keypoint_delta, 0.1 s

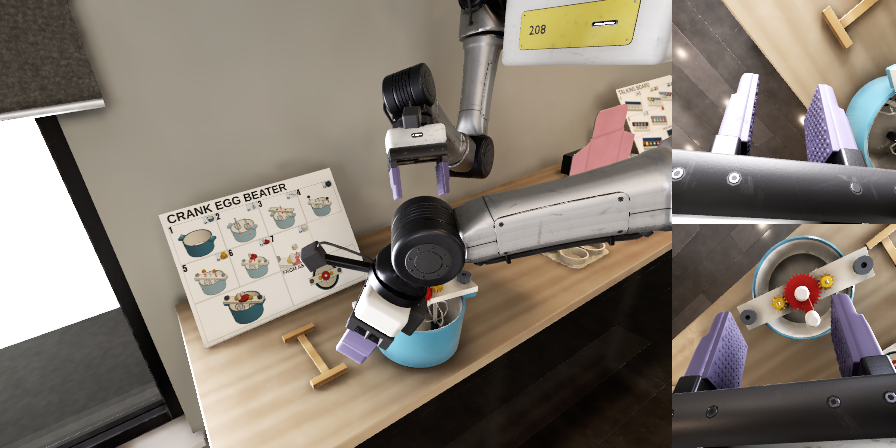R 117 239 590, 0 87 -50, -100 0 0, 66. L -9 347 372, -47 87 16, 32 0 95, 38. Base. Camera 555, -5 44 90, 99 11 0

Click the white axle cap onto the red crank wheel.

done
